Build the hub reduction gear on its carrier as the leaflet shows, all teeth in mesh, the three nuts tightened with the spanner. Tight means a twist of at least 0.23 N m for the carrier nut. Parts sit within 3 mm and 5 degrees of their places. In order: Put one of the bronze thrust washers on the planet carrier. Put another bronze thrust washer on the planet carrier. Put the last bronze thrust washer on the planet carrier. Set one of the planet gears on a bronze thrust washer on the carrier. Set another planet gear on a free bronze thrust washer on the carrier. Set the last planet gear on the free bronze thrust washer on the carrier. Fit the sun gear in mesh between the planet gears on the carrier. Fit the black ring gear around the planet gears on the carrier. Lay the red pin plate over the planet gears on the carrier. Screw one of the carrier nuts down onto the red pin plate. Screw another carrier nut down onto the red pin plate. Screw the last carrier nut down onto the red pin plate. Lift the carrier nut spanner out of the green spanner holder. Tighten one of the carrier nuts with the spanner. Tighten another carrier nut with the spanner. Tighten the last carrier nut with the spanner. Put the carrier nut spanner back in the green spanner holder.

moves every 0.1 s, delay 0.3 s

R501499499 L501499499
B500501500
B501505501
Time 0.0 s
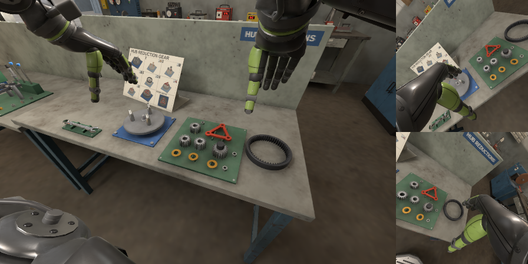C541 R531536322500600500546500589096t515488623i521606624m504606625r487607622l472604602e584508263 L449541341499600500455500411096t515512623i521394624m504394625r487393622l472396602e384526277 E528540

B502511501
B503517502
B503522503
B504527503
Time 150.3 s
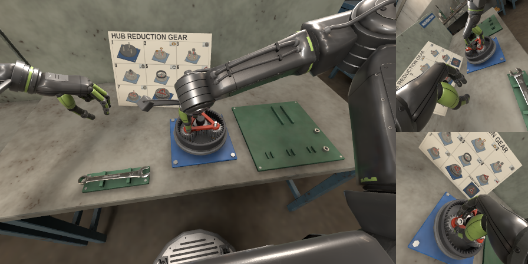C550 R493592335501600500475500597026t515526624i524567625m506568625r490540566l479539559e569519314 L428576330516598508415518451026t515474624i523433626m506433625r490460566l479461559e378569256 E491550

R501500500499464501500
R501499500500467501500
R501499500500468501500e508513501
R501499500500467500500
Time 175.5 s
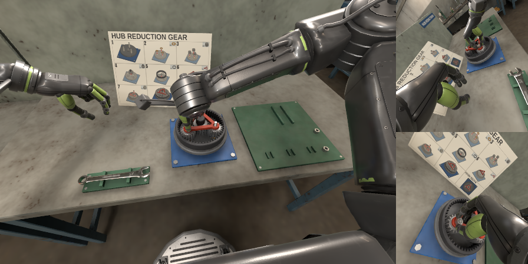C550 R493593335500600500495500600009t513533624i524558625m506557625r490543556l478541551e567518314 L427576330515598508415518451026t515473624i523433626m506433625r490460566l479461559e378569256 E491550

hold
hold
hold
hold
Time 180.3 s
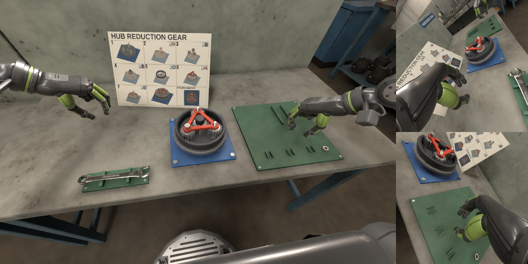C550 R582593331501600499431501573029t516525624i524569625m506569626r490540566l478539560e634555250 L427576330515598508415518451026t515473624i523433626m506433625r490460566l479461559e378569257 E491550

R545512497500476499500
R534516498500481499500
R521520498500488498500
R510523499500494498500
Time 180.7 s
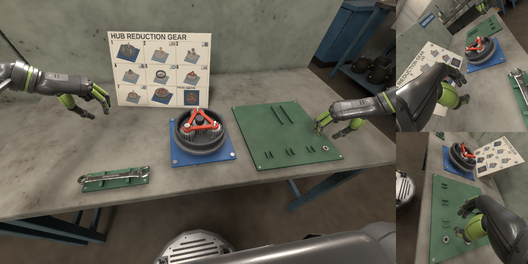C550 R608597329500600500406500534029t516525624i524569625m506569626r490540566l478539560e633555250 L427575330515598508415517451026t515473624i523433626m506433625r490460566l479461559e378569257 E491550

R502518499
R500507499
R499500499500500500500
hold
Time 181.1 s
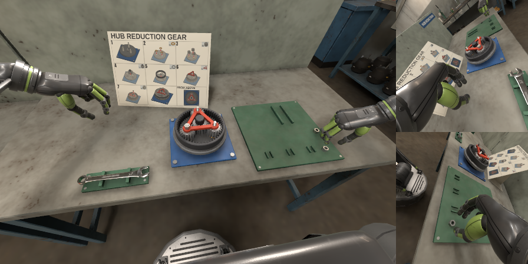C550 R616605329500600500402500519029t516525624i524569625m506569626r490540566l478539560e633552255 L427575330515598508415517450026t515473624i523433626m506433625r490460566l479461559e378569256 E491550

hold
R498505499500499500500
R497515498499497500500
R497518498
R498515498
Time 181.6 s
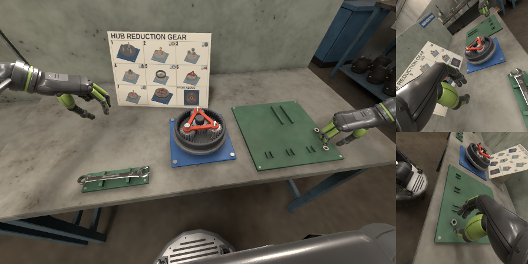C550 R616608329500600500402500519029t516525624i524569625m506569626r490540566l478539560e633552255 L427575330515598508415517450026t515473624i523433626m506433625r490460566l479461559e378569257 E491550

R499509499
R500503499
Rm501500500
Rt499501500m501499500
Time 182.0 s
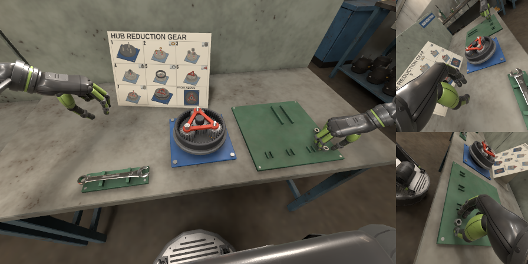C550 R616615328500600499401501516029t516525624i524569625m506569626r490540566l478539560e633551257 L427575330515598508415517450026t515473624i523433626m506433625r490460566l479461559e378569256 E491550

Rt499505500i500496500m500495500
Rm500495500
Rt500505500i500496500m500495500
Rt500505500i500496500m500495500
Rt500505500i500496500m500495500
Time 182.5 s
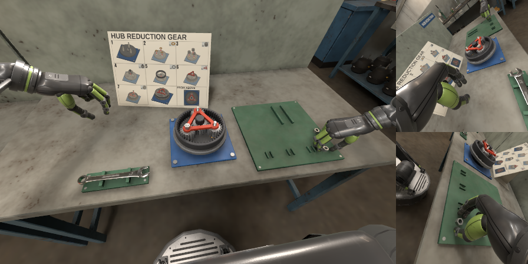C550 R616616329500600499401501516027t515526624i524568625m506567625r490540566l478539560e633551257 L427575330515598508415517451026t515473624i523433626m506433625r490460566l479461559e378569257 E491550

Rt500505500i500496500m500495500
Rt500506500i500495500m500495500
R499500499t500501499i500495500m500499499
Rt500501499i500495500m500500499
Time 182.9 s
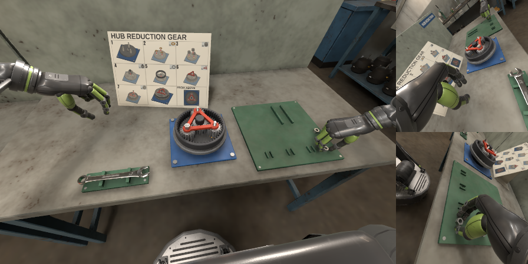C550 R616616329501600499401501516016t515530625i524563625m506561625r490540566l478539560e633551257 L427575330515598508415517451026t515473624i523433626m506433625r490460566l479461559e378569257 E491550

Rt500506499i500499500m500497499
Rt501511498i499499499m500495499r500501499l500501498
Rt502516496i499497498m500493498r500500497l501500497
Rt502516495i499495498l501501497
